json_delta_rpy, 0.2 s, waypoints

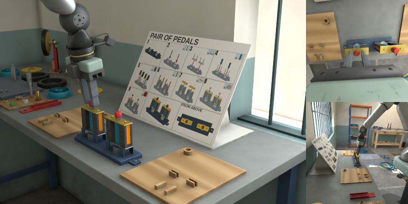R 485 -152 885, 14 0 -99, 0 -100 0, 26. Camera -54 -1015 1196, 63 71 -30, 75 -67 -1

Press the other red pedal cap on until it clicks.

{"arm": {"position": {"x": 2.0, "y": -0.5, "z": 17.4}, "rotation": {"roll": 0.0, "pitch": 6.5, "yaw": 0.0}}}
